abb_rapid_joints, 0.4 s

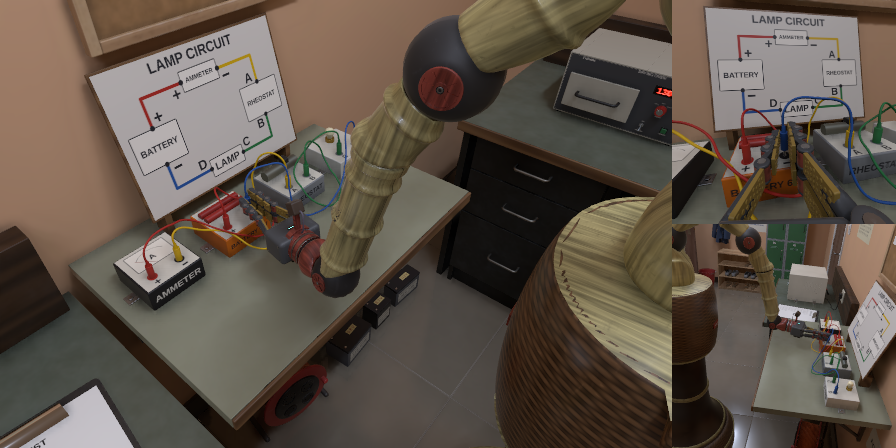R joints -15 42 82 41 -154 74 -7, 746 70 86, 98 -18 -5, -18 -98 1, 11. Torso joints 378. Base. Camera 112 548 710, 48 -57 -66, -76 -64 0
MoveAbsJ [-15.0,42.2,82.2,41.1,-153.8,74.1,-6.6], vmax, fine, tool0;
g_MoveTo 11.1;
Set_torso [377.6];
Set_base [0.0,0.0,0.0];

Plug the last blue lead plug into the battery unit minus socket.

MoveAbsJ [-15.0,43.2,81.8,40.7,-153.8,73.8,-6.6], vmax, fine, tool0;
g_MoveTo 0.0;
